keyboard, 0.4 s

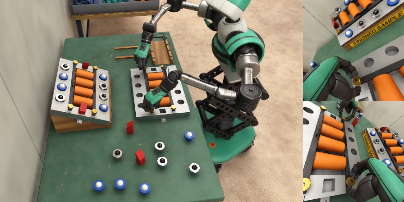R -43 1002 1324, -1 100 1, -41 0 -91, 27, tips 15 26 124, 24 68 125, 6 68 125, -10 40 65, -22 39 59. L 1 1002 983, -1 100 0, 96 1 28, 27, tips 15 -26 124, 24 -67 125, 6 -68 125, -10 -40 65, -21 -39 58. Base. Camera 1061, 0 70 72, 100 0 0

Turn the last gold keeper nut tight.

R> a1 f1 s1 q42 x8 thumb 0 4 0 index 0 -4 0 middle 0 -3 0 L> a1 f1 w2 q42 x21 thumb 0 -5 0 index 0 6 0 middle 0 5 0 little 1 0 1
